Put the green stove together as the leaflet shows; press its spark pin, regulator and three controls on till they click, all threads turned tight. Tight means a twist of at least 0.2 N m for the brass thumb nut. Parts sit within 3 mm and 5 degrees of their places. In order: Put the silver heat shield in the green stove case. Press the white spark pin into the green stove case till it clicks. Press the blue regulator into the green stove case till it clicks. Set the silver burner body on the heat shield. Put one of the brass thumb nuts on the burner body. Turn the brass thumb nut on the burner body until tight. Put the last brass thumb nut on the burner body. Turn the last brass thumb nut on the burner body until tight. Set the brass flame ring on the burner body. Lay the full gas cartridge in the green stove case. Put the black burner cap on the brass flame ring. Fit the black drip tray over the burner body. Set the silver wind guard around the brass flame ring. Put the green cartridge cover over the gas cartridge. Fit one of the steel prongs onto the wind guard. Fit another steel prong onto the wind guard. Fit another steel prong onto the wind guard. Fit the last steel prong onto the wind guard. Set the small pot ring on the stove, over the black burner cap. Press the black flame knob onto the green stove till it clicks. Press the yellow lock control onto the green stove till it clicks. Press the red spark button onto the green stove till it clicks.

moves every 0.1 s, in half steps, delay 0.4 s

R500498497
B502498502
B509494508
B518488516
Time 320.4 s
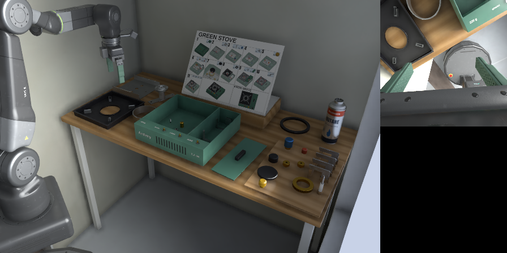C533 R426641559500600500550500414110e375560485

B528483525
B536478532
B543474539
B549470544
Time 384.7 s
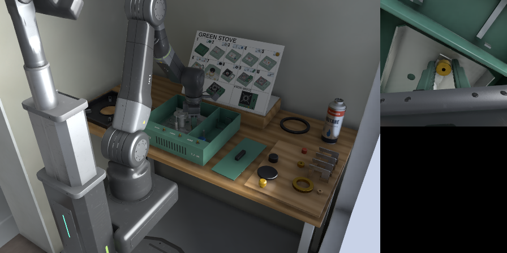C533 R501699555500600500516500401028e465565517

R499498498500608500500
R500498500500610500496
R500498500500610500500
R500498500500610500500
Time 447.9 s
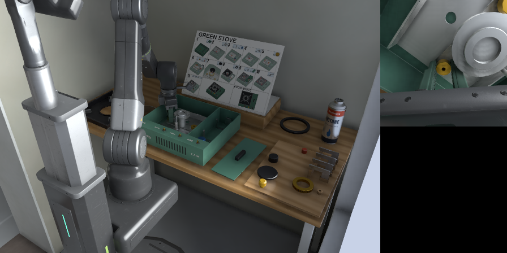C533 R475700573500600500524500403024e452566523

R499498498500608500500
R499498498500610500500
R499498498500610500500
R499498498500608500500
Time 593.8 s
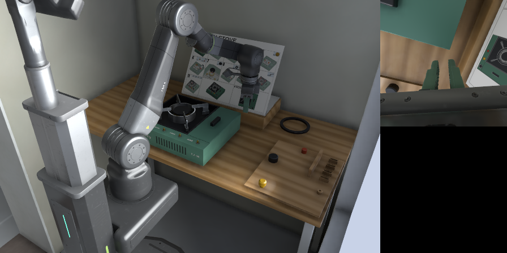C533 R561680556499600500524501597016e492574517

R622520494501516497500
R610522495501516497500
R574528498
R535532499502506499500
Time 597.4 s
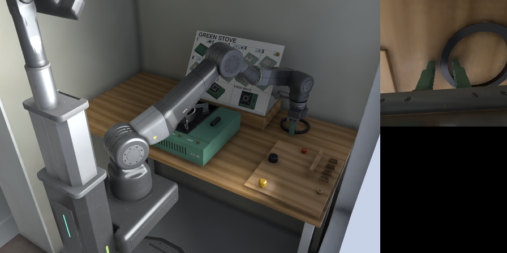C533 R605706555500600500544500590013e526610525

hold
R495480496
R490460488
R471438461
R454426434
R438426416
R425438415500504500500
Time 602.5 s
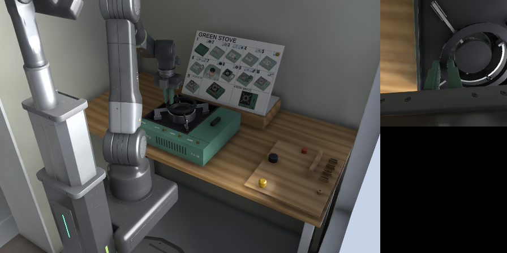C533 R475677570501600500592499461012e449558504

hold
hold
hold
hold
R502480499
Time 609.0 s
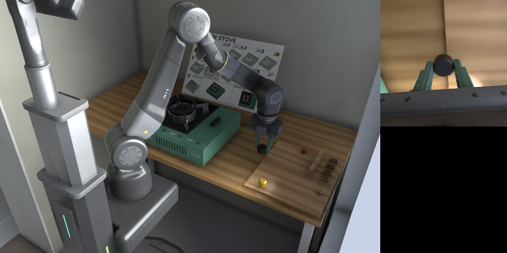C533 R557688507500600500584500446035e490566495

R367462506
R369472506
R378484506
R414506502
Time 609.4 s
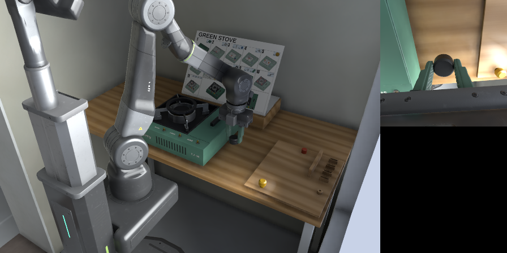C533 R530679508500600500584499445035e465557487

R453522501
R483520503
R495508503
hold
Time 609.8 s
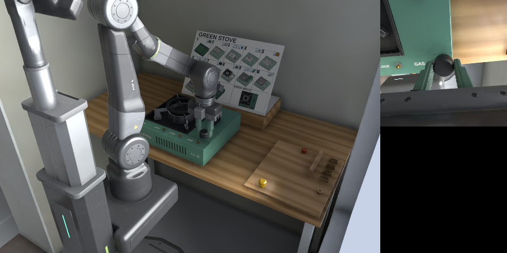C533 R506676508500600499584499445035e446554476

R500500500
hold
hold
hold
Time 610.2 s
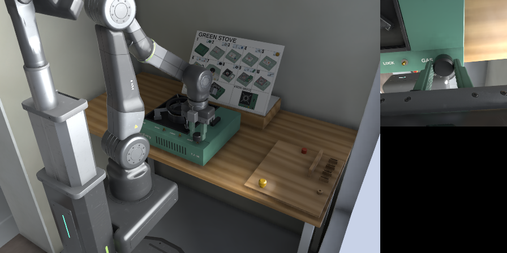C533 R504678509499600500583500445035e447554477

R503500501
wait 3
R499502498
R499504498
R497508499
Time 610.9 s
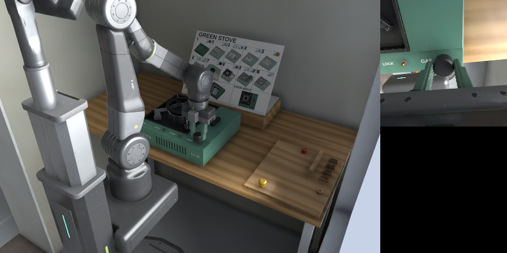C533 R504678509499600500583500445035e447554477

R498508501
R500508500
R500508500
R500510500
R500512500
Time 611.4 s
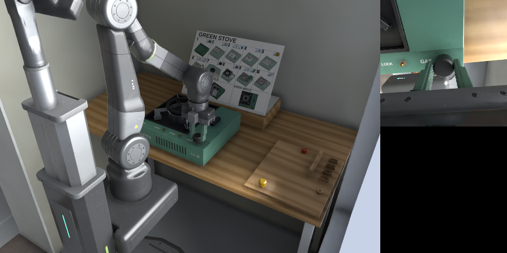C533 R504680509499600499584500445035e448554478

R500510500
hold
hold
R500508500500502500500
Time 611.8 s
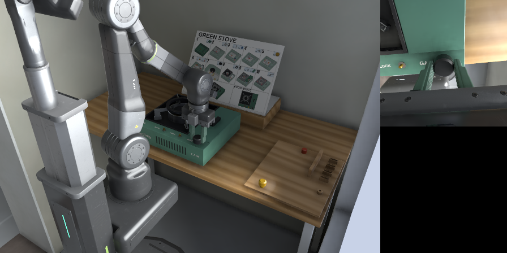C533 R504682509499600500584500445035e450555480

R500512500
R500516500
R500518500
R500522500
R500524500
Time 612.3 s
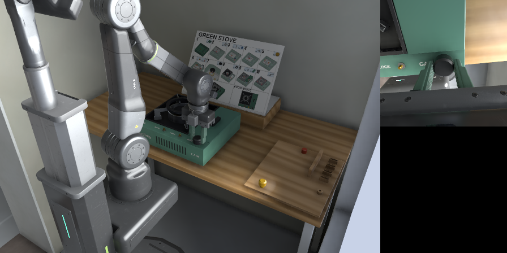C533 R504682509500600500583500444035e450554480

hold
hold
hold
R500516500
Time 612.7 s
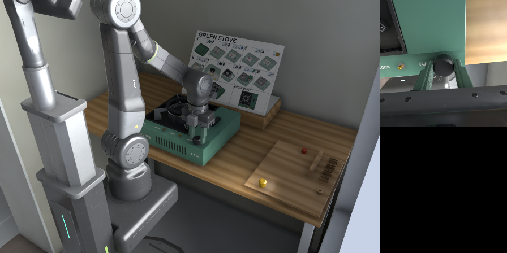C533 R504682509500600500583500444035e451554480

R500510500
R500506500
R500502500500498500511
R500500500
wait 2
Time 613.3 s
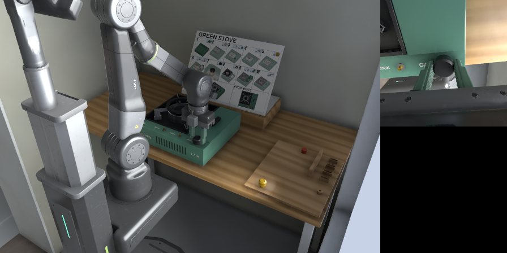C533 R504683509500600500583500444035e450555480

hold
hold
hold
hold
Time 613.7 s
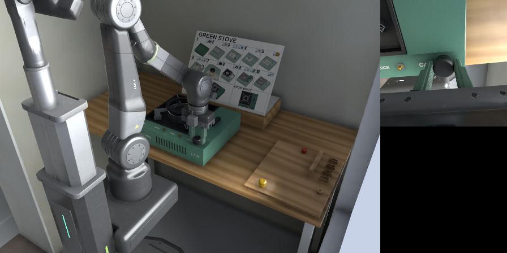C533 R504683509500600500583500445046e450555480

R500480500
R503456498
R523430483
R545422467
R575458446
R595506433500498500500
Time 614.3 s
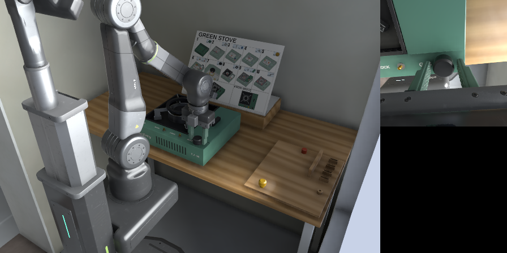C533 R504680509500600500583500445046e447554477

R607536426
R608544423
R606546424497498499500
R604544425
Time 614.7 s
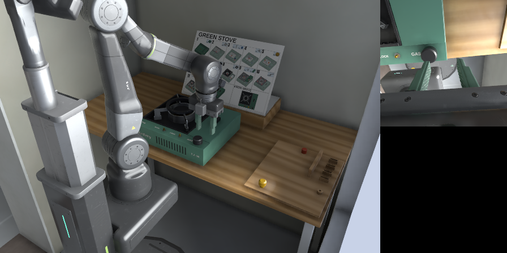C533 R516669500500600500583501445046e449554477

R602544426499498498500
R597542429
R574534444499498498500
R549522465
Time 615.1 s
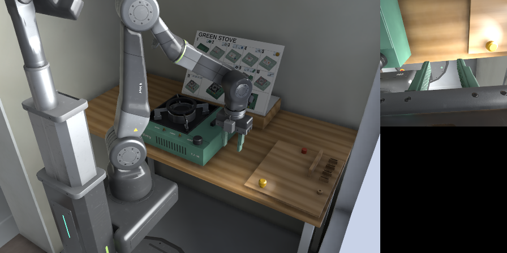C533 R538677484499600500584501446046e472558482

R523510483
R507504493
hold
hold
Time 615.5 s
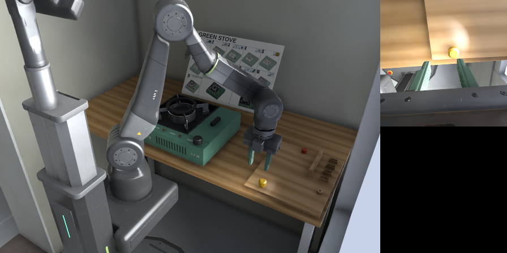C533 R556685471499600501585501447046e490564480

hold
hold
R497498502
hold
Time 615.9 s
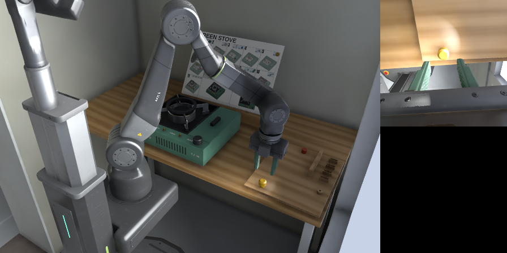C533 R558686470500600500585500447046e491565479

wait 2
R498512501
R498528501
R498550501
R497564499
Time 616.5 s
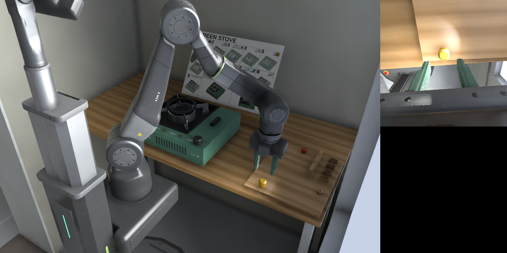C533 R558686470500600500585500447046e491564480

R497556499
R497538499
R496518500
hold
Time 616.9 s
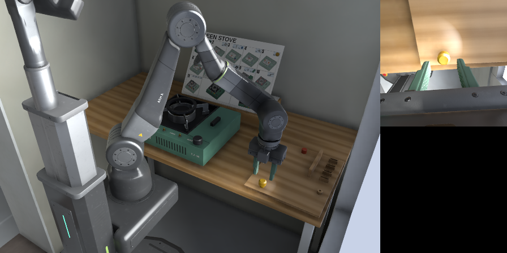C533 R558695470499600500585501447046e497568480

hold
R500498500499500498460
R500498500499500498460
R498498501502500499460
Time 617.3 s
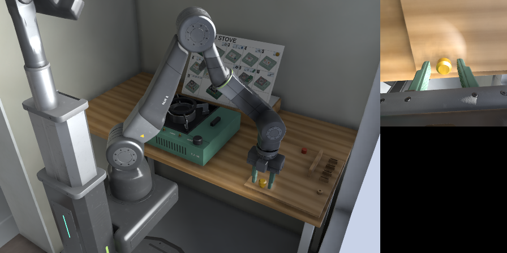C533 R558701470499600500585500447046e501570481

hold
R500498500500500500460
R500498500500500500475
hold
hold
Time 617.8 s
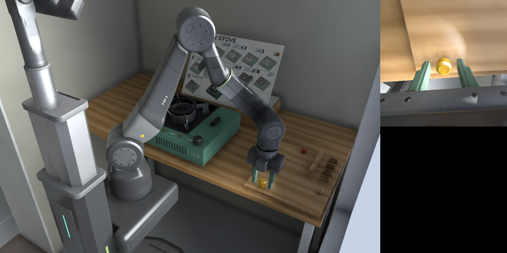C533 R558701470500600500585500447031e501570480

hold
hold
R493482504
R483462511
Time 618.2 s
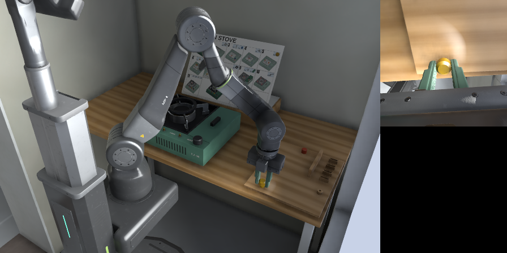C533 R558701470500600501585500447024e501570480

R457444529
R431438548
R411438561
R404444565500502500500
R402450569
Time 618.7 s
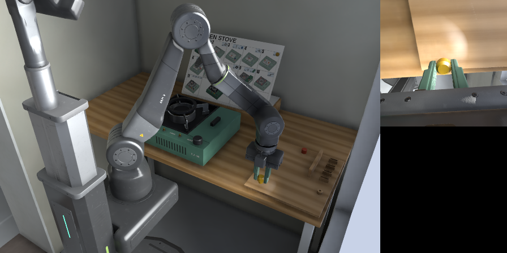C533 R554694473500600500585500447024e493566481

R400452570501502502500
R398452571
R397454569
R398454571
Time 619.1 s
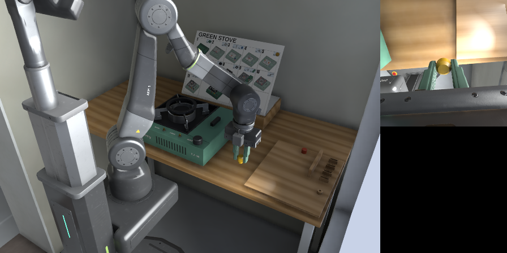C533 R535682486501600500584499446024e469557483

R400456570501502502500
R399464573
R398478571
R408512565
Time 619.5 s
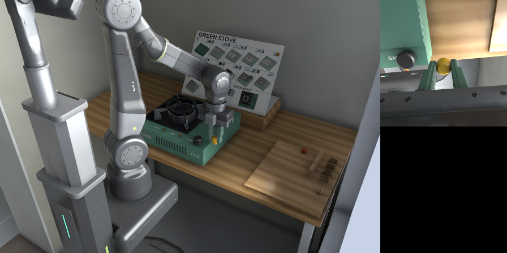C533 R514672501501600500584499446024e446554476

R425544554502502503500
R456554535
R482548513
R498528504
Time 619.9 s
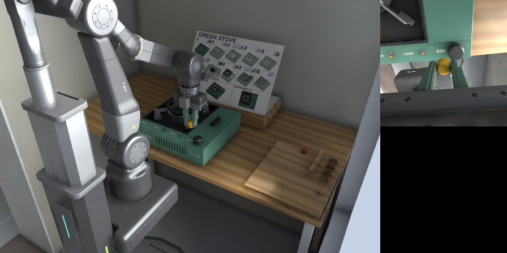C533 R493668515502600500584499445024e438555465

R500510500
hold
hold
hold
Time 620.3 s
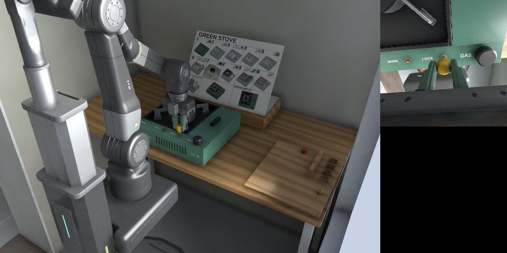C533 R487677520500600501583500444024e442554470

hold
R501500502
R503500501
hold
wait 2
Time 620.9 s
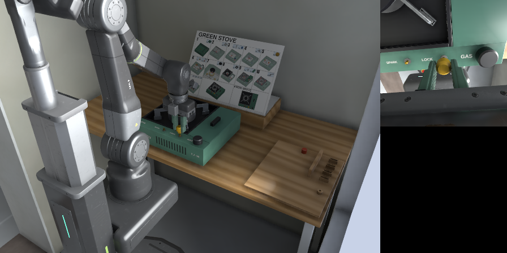C533 R487678520500600501583500444024e443554471

R498502501
R498506501
R498508501
R500510500
R500510500
R500510500
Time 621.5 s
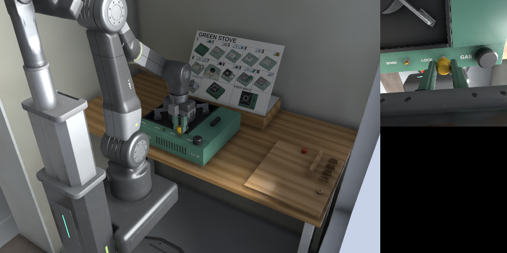C533 R487678520500600501583500444024e443554471

R500512500
R500516500
R500512500
R500504500
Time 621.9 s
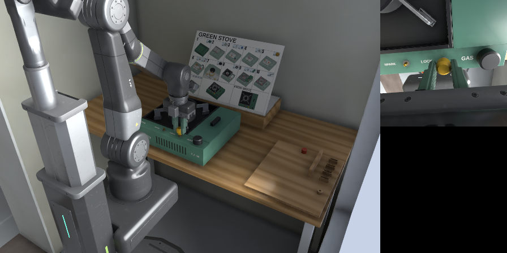C533 R487679520500600501583500444025e444554473

hold
hold
R500500500
hold
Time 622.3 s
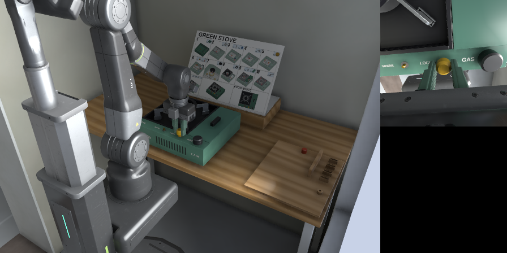C533 R487681520500600501583500444024e444554474

hold
hold
R500500500500500500512
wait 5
R501482502
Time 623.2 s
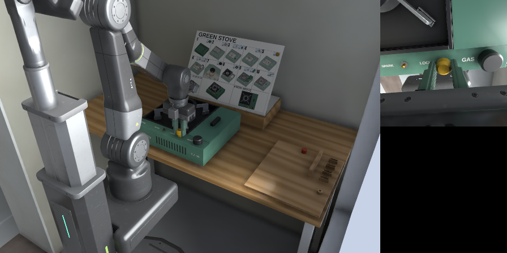C533 R487681520500600501583500444036e444554474

R504460502
R523438500
R551432499
R587462500
R615500499497498499500
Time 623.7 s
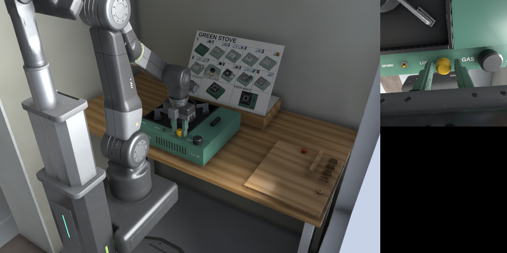C533 R487679520500600501583500444036e443554471

R629520499
R631524498
R630524496
R630522496
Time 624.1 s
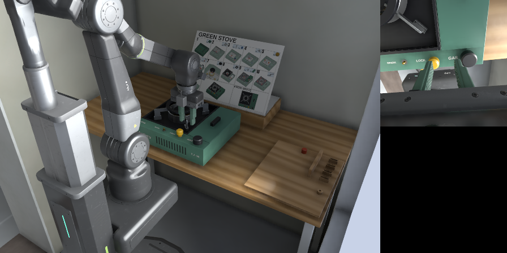C533 R501669519500600501583501445036e445554476

R630522496
R628522497
R628524497
R628524497501498497500
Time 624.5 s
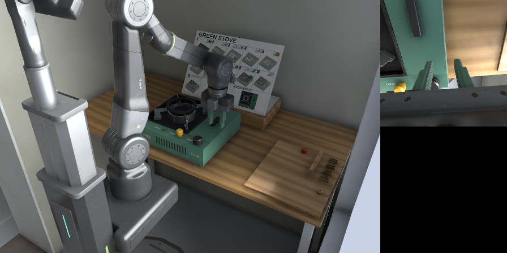C533 R528673519500600500584500445036e466557490

R628522497
R628522497
R628522497
R625522497
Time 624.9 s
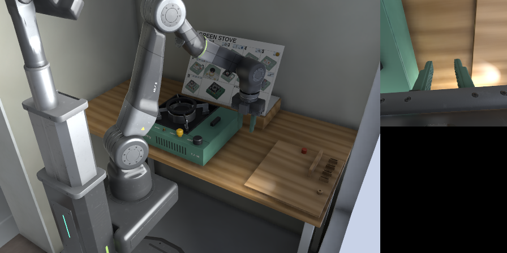C533 R556678518500600500584500445036e487565498

R624520498
R615518499500498500500
R588514497
R556510498
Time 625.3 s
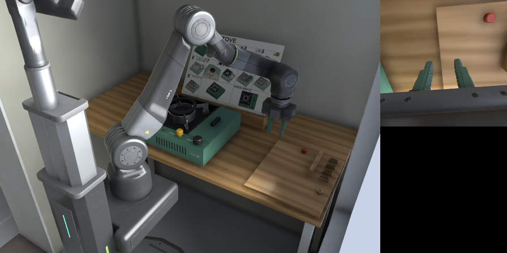C533 R583683518500600500584500446036e508578502

R525502498
hold
R498498501
hold
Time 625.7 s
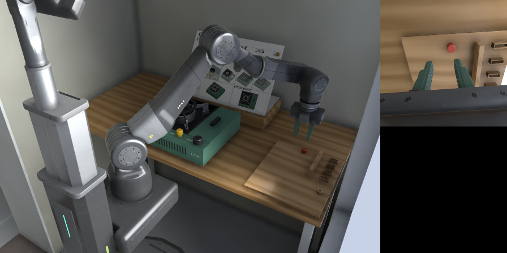C533 R605686517499600500585501447036e522592503

R498500501
R497510499
R497526499
R496548500
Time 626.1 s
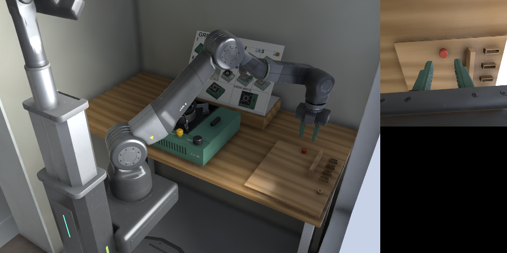C533 R607687517500600500585500447036e523593503

R496562500499500498500
R497556499
R497538499
R497516499
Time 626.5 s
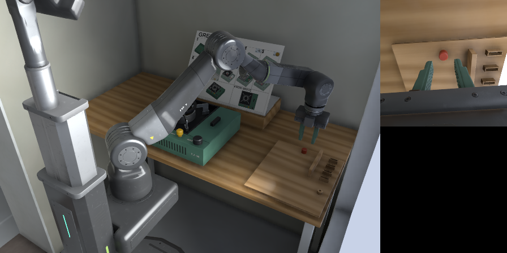C533 R607693517500600500585500447036e524595504

hold
hold
R497498499500500500464
hold
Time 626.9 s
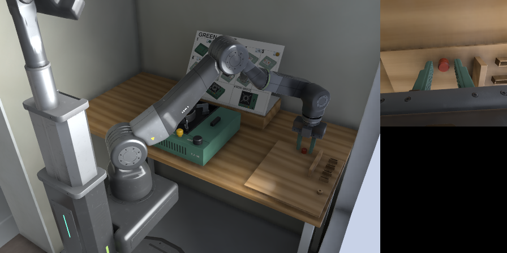C533 R607702517500600499585500447036e527598505

hold
hold
hold
hold
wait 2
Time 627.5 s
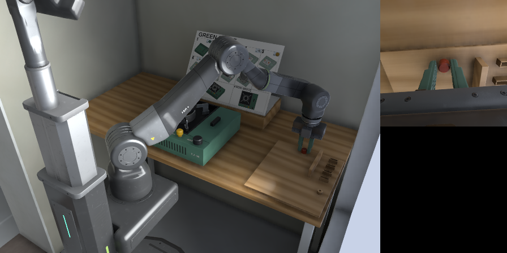C533 R607702517500600499585500447019e527598505

hold
hold
R496496498
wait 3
R496478500
R487456501
R453434504
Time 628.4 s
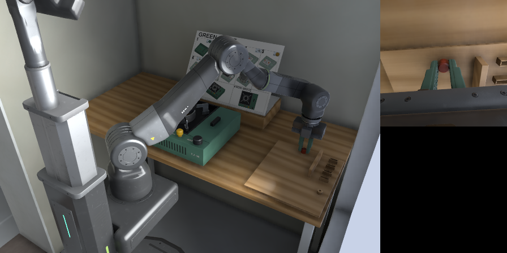C533 R607702517500600499585500447019e526598505

R417428507
R389436511500502500500
R375456512
R370468511
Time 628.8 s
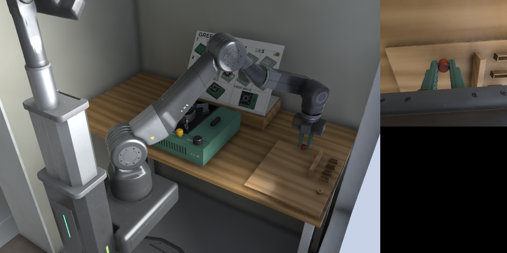C533 R603694517500600500585500447019e522592504

R368472512
R365476511
R365476511
R366476513
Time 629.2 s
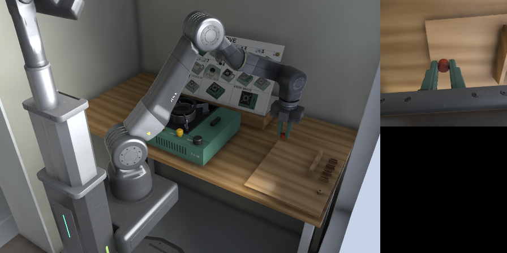C533 R578684520501600500584499446019e502575502

R366476513500502500500
R366476513
R368476512
R368476512
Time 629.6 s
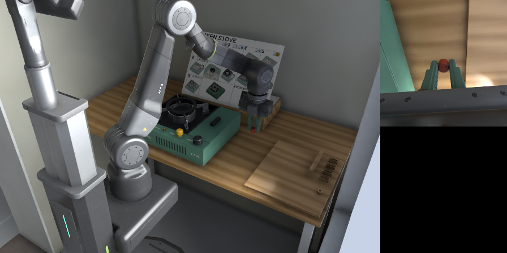C533 R550679522501600500584499446019e481563498

R366476513
R366476513
R368478512
R369482514499502503500
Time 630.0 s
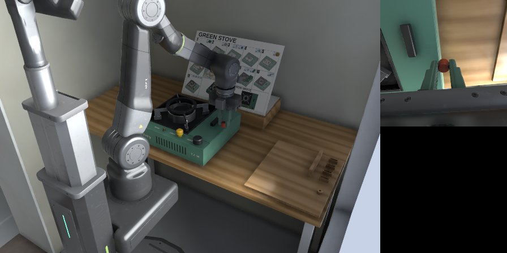C533 R522674525501600499584498445019e460556489

R369490514
R374510513
R388530514
R428542510
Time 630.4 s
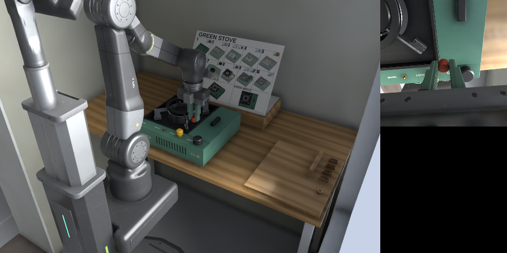C533 R494670528502600499583498445019e444554474

R471542506
R493528504
R499510503
hold
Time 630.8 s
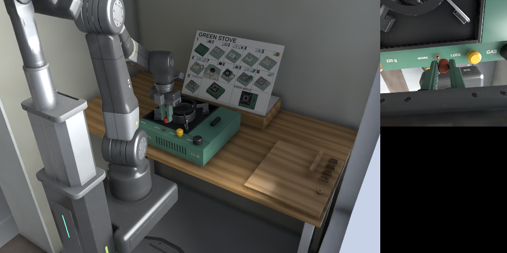C533 R472675529501600499583498444019e443555467

hold
hold
hold
R504502502
hold
